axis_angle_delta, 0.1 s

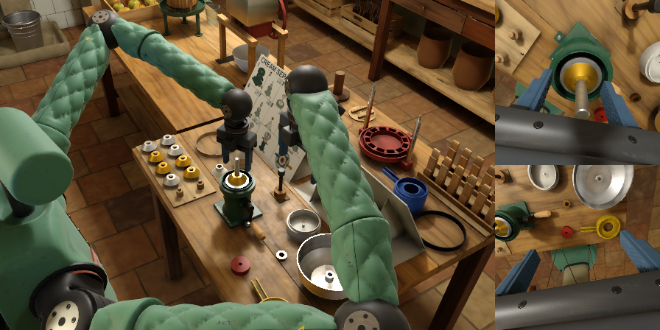R 633 -185 393, 0 0 -100, 0 -100 0, 110. L 642 103 188, 0 0 -100, 43 -90 -1, 66. Base. Camera 67 -828 1112, 42 64 -65, 84 -55 0

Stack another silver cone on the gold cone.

right position: 0.1 0.1 0.0; rotation: -0.89 -0.45 -0.02 0.1
left position: 1.7 4.4 -0.7; rotation: 0.02 0.02 1.00 2.5
base: 0.0 0.0 0.0
